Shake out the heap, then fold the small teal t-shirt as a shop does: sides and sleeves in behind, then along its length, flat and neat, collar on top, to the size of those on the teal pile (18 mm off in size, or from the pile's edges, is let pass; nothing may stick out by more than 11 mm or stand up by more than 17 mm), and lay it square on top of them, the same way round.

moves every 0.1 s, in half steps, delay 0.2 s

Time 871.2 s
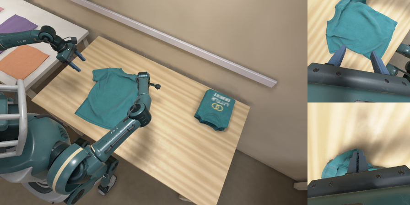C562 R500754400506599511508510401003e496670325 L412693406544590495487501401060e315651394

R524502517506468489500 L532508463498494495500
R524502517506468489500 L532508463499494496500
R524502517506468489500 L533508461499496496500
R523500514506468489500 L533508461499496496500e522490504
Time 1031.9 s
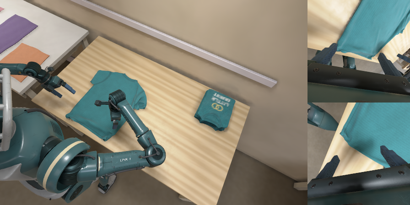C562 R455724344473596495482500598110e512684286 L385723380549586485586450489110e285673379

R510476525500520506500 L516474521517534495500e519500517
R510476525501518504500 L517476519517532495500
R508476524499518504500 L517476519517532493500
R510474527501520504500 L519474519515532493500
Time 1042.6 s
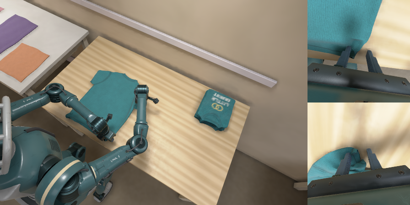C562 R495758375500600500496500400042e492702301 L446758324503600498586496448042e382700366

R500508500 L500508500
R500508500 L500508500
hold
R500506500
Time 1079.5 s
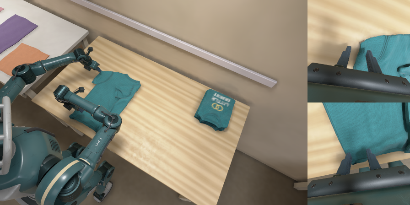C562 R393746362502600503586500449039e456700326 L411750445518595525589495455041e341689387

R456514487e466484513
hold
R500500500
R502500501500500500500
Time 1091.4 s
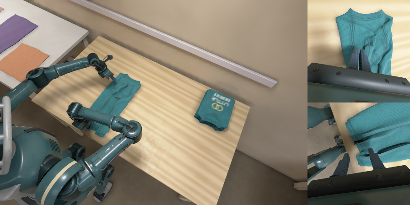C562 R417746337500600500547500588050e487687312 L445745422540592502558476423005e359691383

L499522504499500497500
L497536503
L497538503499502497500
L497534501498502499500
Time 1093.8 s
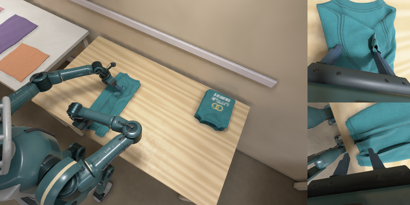C562 R417746337500600500547500588050e487687311 L450755415540592504559478422095e362696380

L508504490503498503500
L507506492503498503500
L508504490503498503500
L505502491501498503500
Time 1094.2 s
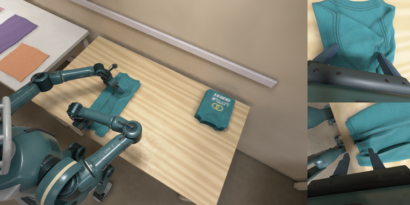C562 R417746337500600500547500588050e487687311 L452755414537593507561482423106e363695380

L504502495
hold
L501502498500500500500
L501496498
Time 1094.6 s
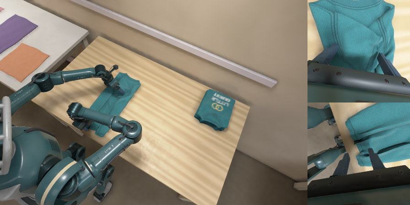C562 R417746337500600500547500588050e487687311 L452756413535593509562484423106e364695379

L500488500
L500482500
L500478500
L497472501502496501484
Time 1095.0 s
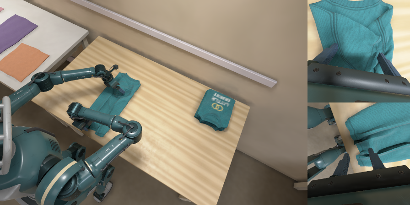C562 R417746337500600500547500588050e487687311 L453753413535593509561484423106e364694380

L492460504503490503500
L490450505507484505500
L489446502509482505500
L490460503507486505500
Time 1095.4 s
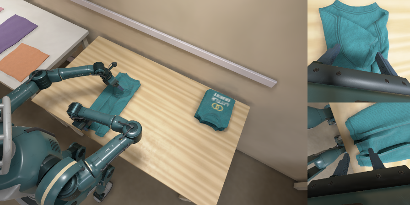C562 R417746337500600500547500588050e487687311 L451745413533593514567487427090e362689382

L495482502
hold
hold
R501510498500500500490 L490494505494488498470
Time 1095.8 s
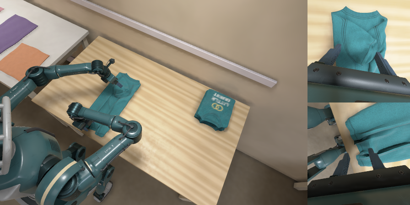C562 R417746337500600500547500588050e487687311 L450740414530593519572491431090e361686383

R501520498 L480490510491474497500
R503524499 L473488516489468496500
R503524499 L473488516489470496500
R501524496 L474488514488470498500
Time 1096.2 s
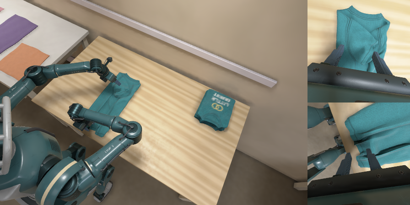C562 R417749337500600500547500588040e487689311 L446738415530594518581485443067e358685384

R501524496 L474488514488468498500
R503522497 L476488515489468496500
R503522499 L474488514489468496485
R501520498 L475490510487470495500
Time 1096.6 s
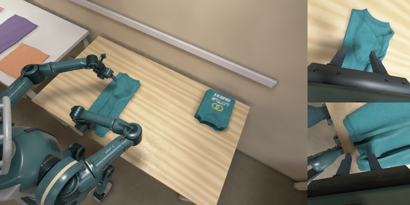C562 R418754336500600500547500588040e488692310 L441736419528595517591479465060e354685385

R500516500 L479492505487472493500
R500514500 L480494503487472493500
R500514500 L478492501487472495500
R500516500 L478492501487472495500
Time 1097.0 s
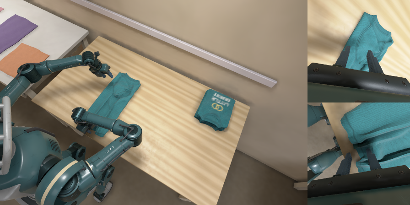C562 R418758336500600500547500588040e487694310 L436734420529595514595473488045e350685386

R500514500 L480494502487472495500
R500508500 L489496502491482497500
hold
hold
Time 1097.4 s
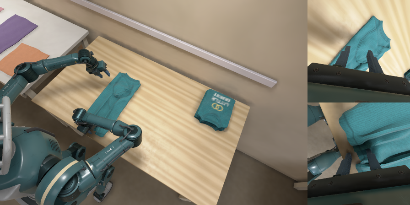C562 R418760336500600500547500588040e487695309 L432732420530595511595469508045e346685387

L500502500
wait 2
R501506503498500499493
R502506505498500499486
R502506505
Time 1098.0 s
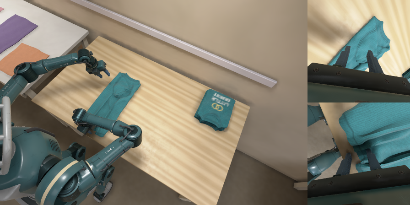C562 R418760336500600501547499588039e487695309 L432732420530595511595469508045e346685387

R503506503497500501492
R504506506
R504506506497500501490
R507506509497500501491
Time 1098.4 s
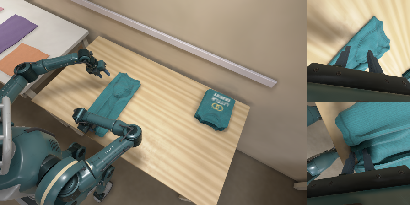C562 R419760338500600501547499588019e487695309 L432732420530595511595469508045e346685387

R507506509497500501495
R506506508500500500495
R503506503
hold
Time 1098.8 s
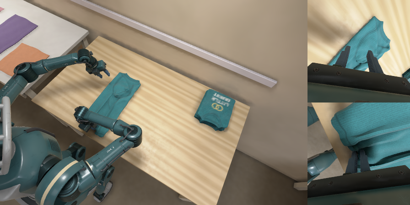C562 R420760340500600500547500588002e488694309 L432732420530595511595469508045e346685387

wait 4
R501502498501500498500
R499498496
R498496493503500497500
R496494492505500498500
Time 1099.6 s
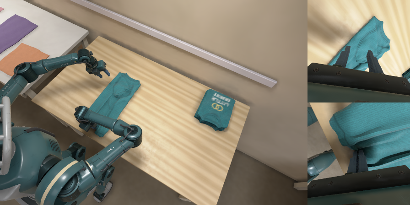C562 R420760340500600501547499588002e488694309 L432732420530595511595469508045e346685387

R494494487508500494500
R490496481511500493500
R487496476513500492500
R487496476515500493500
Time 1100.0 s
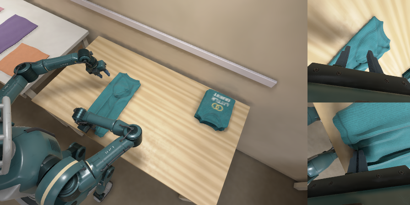C562 R419759337503600506547493588002e487694310 L432732420530595511595469508045e346685387

R487498476515500493500
R487498476513500492500
R487500476513500492500
R489500477513500492500
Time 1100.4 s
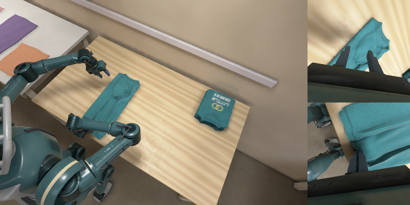C562 R416758332509598516546481587002e484695312 L432732420530595511595469508045e346685387

R489502477513500492500
R487502476513500492500
R487502476513500492500e472510520
R488500479513500494500e468496525
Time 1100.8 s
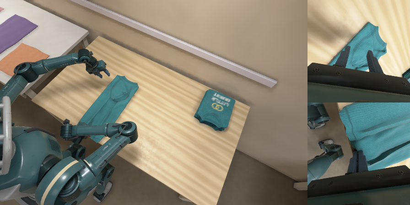C562 R414758328513596525545472585002e481696314 L432732420530595511595469508045e346685387

R492500487510500497500e479492518
hold
hold
hold
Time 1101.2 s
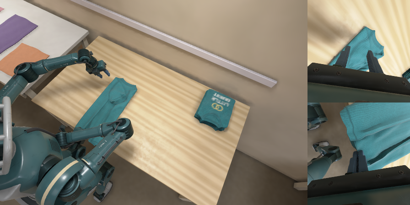C562 R412758323517593533544462582002e475697319 L432732420530595511595469508045e346685387

hold
R496502494495500502500 L500500500500498500500
R494504487490500505511 L500498500
R495504490 L500498500500498500500
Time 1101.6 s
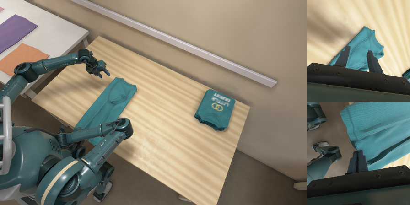C562 R411758323517593532544464582002e475697318 L432732420530595511595469508045e346685387

hold
R500502500
R500502500498500499510
R500500500
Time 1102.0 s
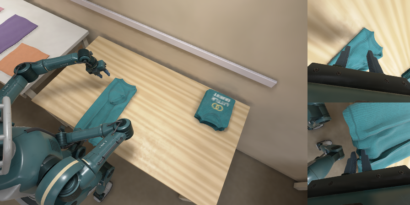C562 R411759322515594529545467583013e476697318 L432732420530595511595469509045e346685387

R498496499500500500506
R499488497499500502500
R498478495495500502500
R498474495492500504500
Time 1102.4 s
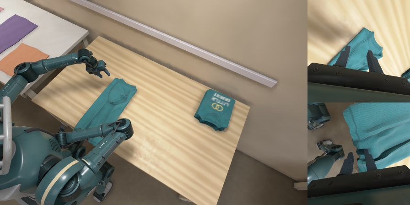C562 R411758321515595528545468584028e476697318 L432732420530595511595469509045e346685387

R499474496494502504506
R506472502495514509500 L500498500498498499500
R511466510497526514500 L500498500496494501500
R516464516497530514500 L500498500496494501500
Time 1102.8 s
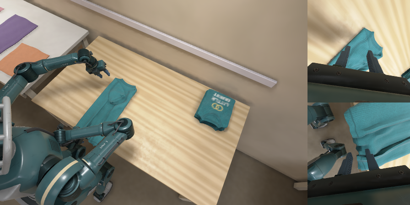C562 R411752321512596523549474583034e478695317 L432732420530595511595469510045e346685387

R516464516497532514500 L500496500496494499500
R516464516497534514500 L500496500496494499500
R517466517497534514516 L500496500496494499503
R522474523498534512500 L503498499494494498500
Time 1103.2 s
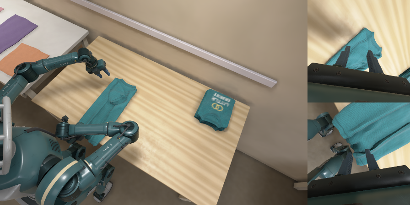C562 R414744324507598519570482569034e485693312 L432731420530595509594469515045e346685387

R524484528499534510500 L502498501494492498500
R527490531500534511500 L502500501494490500500
R527490531500534511500 L501500498494490500500
R528490529501534509500 L503498499494490500500
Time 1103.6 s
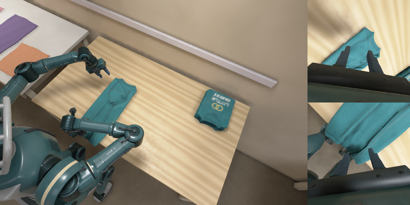C562 R418740329504599516584488552050e489692309 L432731420530595508593469521045e347685387

R527490531501534509500 L500500500494490500500
R527490531500534511500 L502500501494490500500
R527490531500534511500 L502500501494490500500
R525490530501534509500 L503498499494490500500
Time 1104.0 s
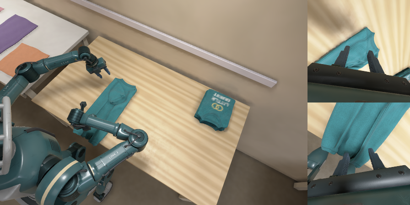C562 R425738337500599516597496526050e495692302 L433731420530595505590470530048e348685386

R525490530499534508500 L503498499494490500500
R525490530499534510500 L502498501494490500500
R528490529499534510500 L502498501494490500500
R530490530499534510500 L503498499494492500500
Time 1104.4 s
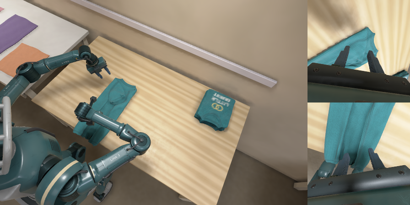C562 R430735343497599515600503501050e497692299 L433731420530595503588472538048e349684386

R527488531499534510500 L501500498494492500500
R525488530499534508500 L500500500494490500500
R525490530497534508500e505488498 L502500501493490502500
R527490531497534509500e503490499 L503498499493490502500
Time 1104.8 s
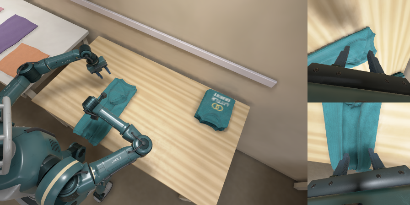C562 R436733350494599515596510475050e498692297 L433730420530595500585474546048e350684386

R527490531497534509500 L502498501494490500500
R525490530497534509500 L502498501494490500500
R525488530497534509500 L502500501494490500500
R525488530497534509500 L503500499494490500500
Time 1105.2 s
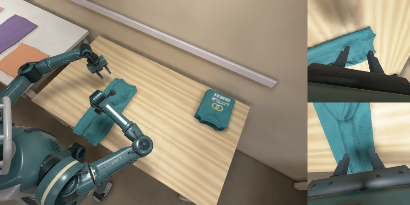C562 R442731357491599514586515451050e499691297 L434730420529596498581476553048e352684386

R525490530497534509504 L503500499493490502500
R525496530497534508500 L503500499493490502500
R523500531495534507500 L502498501496490501500
R521500531495534509500 L502498501496488501500
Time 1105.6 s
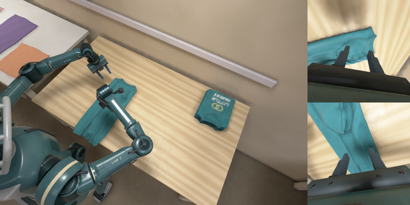C562 R448729363487598514569519431054e498691297 L434730420529596495577480560048e354684385

R523500531497534509500 L502500501493488502500
R523502531497534509500 L503500499493488502500
R521502531495534509500 L503500499493490502500
R521502531495534509500 L500500500493490502500
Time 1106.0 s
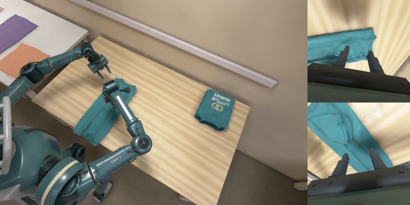C562 R453729370484598514548520415054e497691299 L435730420529596493572483568048e355684385

R523500531495534509500 L502500501495488502500
R523500531495534509500 L503500499496488501500
R521500531495534509500 L503500499494490500500
R521502531493534508500 L502502501493490502500
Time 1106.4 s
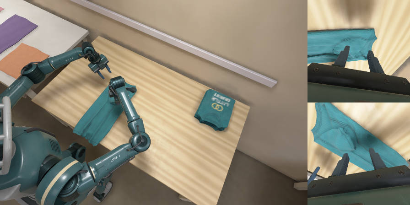C562 R457729377481597514524518405054e495691302 L435730420528596492566487574048e356684385

R521502531493534508500 L503500499493490502500
R523502531493534508500 L503500499495488502500
R523500531495534509500 L502500501495488502500
R521500531493534508500 L502500501493490502500
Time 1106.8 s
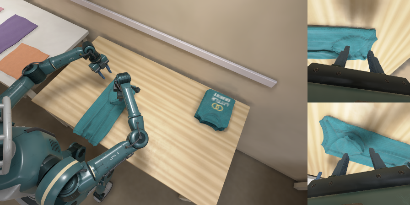C562 R461730383479597514501514401054e493691304 L436730420528595489561491579048e358683384

R521502531493534508500 L503500499493490502500
R520502533493532508500 L503500499495488502500
R521500531493532508500 L502500501495488502500
R521500531492534510500 L502500501493490502500
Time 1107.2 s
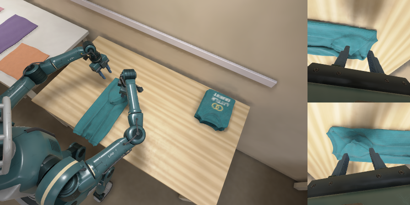C562 R467730391475596514473507404054e489689310 L436730420527595487553496585048e360683383

R520502528493532508500 L503500499493490502500
R512502519494520504500
hold
hold
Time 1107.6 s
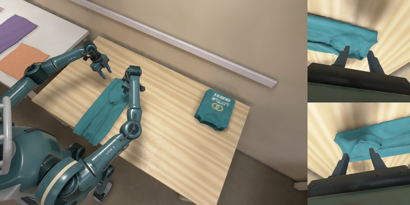C562 R471730396473595514453500412054e484687314 L437730420527595485547500588048e362683383

R503500499
L500502500
R500510500e501510498 L500510500e500512500
R500526500e500526500 L500526500e500528500
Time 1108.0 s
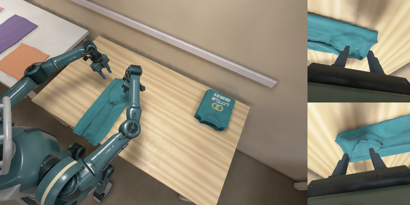C562 R471730397473595514453500412054e484687314 L437730420527595485547500588048e362683383

R500542500e500542500 L500542500e500540500
R500550500e500548500 L500552500e500546500
R500554500e500548500 L500554500e500548500
R500548500e500546500 L500548500e500546500
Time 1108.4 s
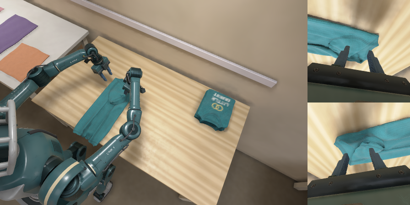C562 R471738396473595514453500412054e484695314 L437738420527595485547500588048e362690383

R500540500e500542500 L499540502e500544500
R500526500e500532500 L500526500e500534500
hold
hold
